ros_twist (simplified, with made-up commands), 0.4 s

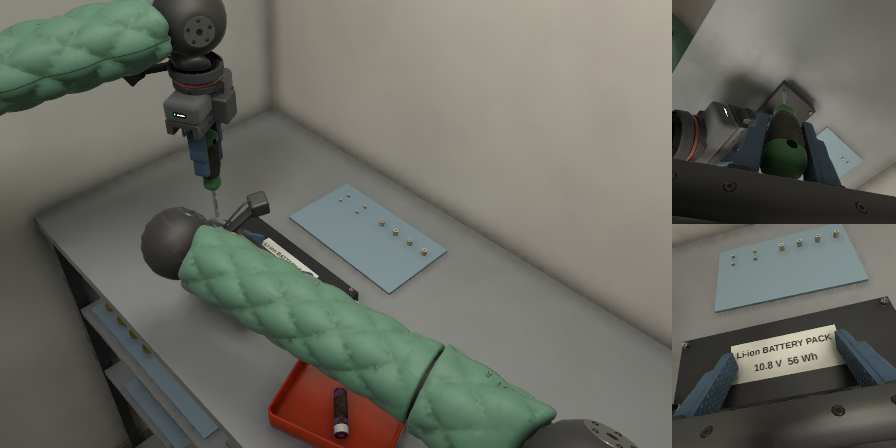R 825 -84 56, 61 -45 -65, -59 -80 0, 100. L 871 26 193, 0 0 -100, 99 -14 0, 32. Base. Camera 208 -237 698, 74 8 -67, 14 -99 4

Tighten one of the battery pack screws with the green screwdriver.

right_twist: {linear: {x: 0.000, y: 0.000, z: 0.000}, angular: {x: 0.00, y: 0.00, z: 0.00}}
right_gripper: {position: 0.100}
left_twist: {linear: {x: 0.007, y: 0.002, z: -0.001}, angular: {x: -0.01, y: 0.02, z: -2.07}}
left_gripper: {position: 0.000}
cmd_vel: {linear: {x: 0.000, y: 0.000}, angular: {z: 0.000}}
